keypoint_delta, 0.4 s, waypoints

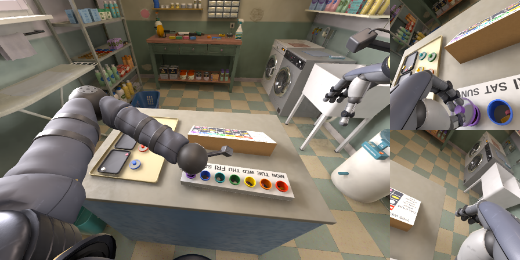R 385 218 327, 0 100 0, 34 0 94, 96, tips 15 -12 123, 21 106 124, 4 106 125, -13 107 122, -28 104 102. L -17 471 309, 0 100 0, 25 0 -97, 8, tips 15 -35 124, 24 -59 125, 6 -58 125, -10 -42 56, -22 -42 51. Base. Head 20 42. Camera 557, 0 67 74, 100 0 0

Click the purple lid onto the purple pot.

R500500500 L500520499498500509502500493t502490496i499505499m500503498r500500500l500500500 B500500500
